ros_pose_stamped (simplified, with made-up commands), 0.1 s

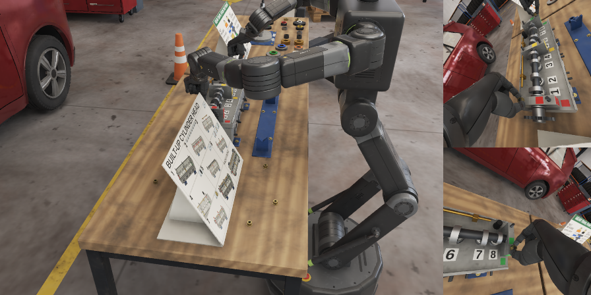R 450 -297 191, 0 1 -100, 90 -43 0, 1, tips 14 35 124, 16 57 125, 7 45 63, -10 43 56, -22 42 51. L 516 92 191, 0 0 -100, -42 91 0, 1, tips 18 -35 124, 16 -57 126, 7 -45 63, -10 -43 56, -22 -42 51. Base. Camera 200 1379 860, 16 -82 -55, -98 -18 -1
right_pose: {position: {x: 0.4505, y: -0.2967, z: 0.1911}, orientation: {x: -0.845, y: -0.535, z: -0.003, w: 0.003}}
right_gripper: {position: 0.0010}
right_thumb: {thumb_x: 0.0141, thumb_y: 0.0351, thumb_z: 0.1243}
right_index: {index_x: 0.0160, index_y: 0.0574, index_z: 0.1248}
right_middle: {middle_x: 0.0066, middle_y: 0.0449, middle_z: 0.0630}
right_ring: {ring_x: -0.0105, ring_y: 0.0430, ring_z: 0.0561}
right_little: {little_x: -0.0220, little_y: 0.0422, little_z: 0.0507}
left_pose: {position: {x: 0.5161, y: 0.0924, z: 0.1912}, orientation: {x: -0.217, y: 0.976, z: 0.001, w: 0.002}}
left_gripper: {position: 0.0009}
left_thumb: {thumb_x: 0.0181, thumb_y: -0.0352, thumb_z: 0.1241}
left_index: {index_x: 0.0157, index_y: -0.0575, index_z: 0.1260}
left_middle: {middle_x: 0.0067, middle_y: -0.0448, middle_z: 0.0631}
left_ring: {ring_x: -0.0104, ring_y: -0.0428, ring_z: 0.0556}
left_little: {little_x: -0.0218, little_y: -0.0417, little_z: 0.0509}
base: {forward: 0.0000, left: 0.0000, turn_left: 0.000}

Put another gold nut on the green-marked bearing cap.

right_pose: {position: {x: 0.4513, y: -0.2965, z: 0.1908}, orientation: {x: -0.927, y: -0.375, z: -0.001, w: 0.003}}
right_gripper: {position: 0.0000}
right_thumb: {thumb_x: 0.0181, thumb_y: 0.0521, thumb_z: 0.1182}
right_index: {index_x: 0.0188, index_y: 0.0418, index_z: 0.1184}
right_ring: {ring_x: -0.0107, ring_y: 0.0433, ring_z: 0.0561}
right_little: {little_x: -0.0216, little_y: 0.0422, little_z: 0.0506}
left_pose: {position: {x: 0.5162, y: 0.0926, z: 0.1909}, orientation: {x: -0.036, y: 0.999, z: 0.001, w: 0.002}}
left_gripper: {position: 0.0000}
left_thumb: {thumb_x: 0.0171, thumb_y: -0.0523, thumb_z: 0.1181}
left_index: {index_x: 0.0188, index_y: -0.0393, index_z: 0.1189}
left_middle: {middle_x: 0.0067, middle_y: -0.0448, middle_z: 0.0630}
left_ring: {ring_x: -0.0106, ring_y: -0.0431, ring_z: 0.0552}
left_little: {little_x: -0.0214, little_y: -0.0416, little_z: 0.0509}
base: {forward: 0.0001, left: -0.0001, turn_left: 0.000}
